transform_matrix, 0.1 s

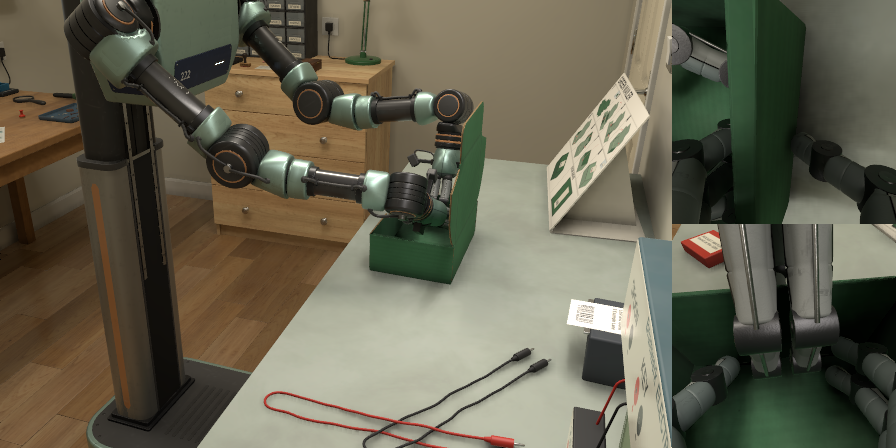R 624 52 24, 9 82 -56, 100 -9 3, 66, tips 0 -42 146, 12 43 147, -12 39 147. L 625 78 25, 1 -30 -95, 0 95 -30, 13, tips 0 14 142, 12 -17 145, -12 -17 145. Base. Camera 873 -1244 601, -31 86 -41, 94 34 0
right matrix: 0.025 0.996 0.090 0.624 0.560 -0.089 0.824 0.052 0.828 0.030 -0.559 0.024; gripper: 0.066; thumb: 0.000 -0.042 0.146; index: 0.012 0.043 0.147; middle: -0.012 0.039 0.147
left matrix: -1.000 -0.001 0.005 0.625 -0.003 0.955 -0.298 0.078 -0.005 -0.298 -0.955 0.025; gripper: 0.013; thumb: 0.000 0.014 0.142; index: 0.012 -0.017 0.145; middle: -0.012 -0.017 0.145
base: 0.000 0.000 0.000

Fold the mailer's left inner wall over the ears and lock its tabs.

right matrix: 0.049 0.996 0.071 0.622 0.568 -0.086 0.818 0.053 0.821 0.000 -0.571 0.014; gripper: 0.073; thumb: 0.000 -0.043 0.146; index: 0.012 0.046 0.147; middle: -0.012 0.048 0.148
left matrix: -1.000 -0.003 0.000 0.626 -0.003 0.957 -0.290 0.077 0.001 -0.290 -0.957 0.059; gripper: 0.020; thumb: 0.000 0.021 0.145; index: 0.012 -0.020 0.146; middle: -0.012 -0.020 0.146
